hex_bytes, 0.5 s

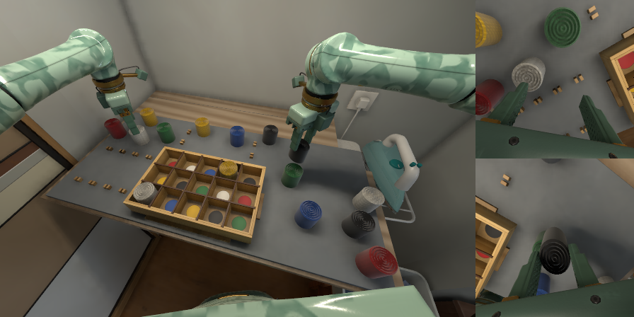R 174 341 347, 0 100 0, 86 0 50, 39. L -340 361 455, -1 100 0, 51 0 -86, 72. Base. Camera 491, 0 76 65, 100 0 0

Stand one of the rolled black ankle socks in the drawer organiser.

93A27F802800800800AF5800800800800800800578800800800
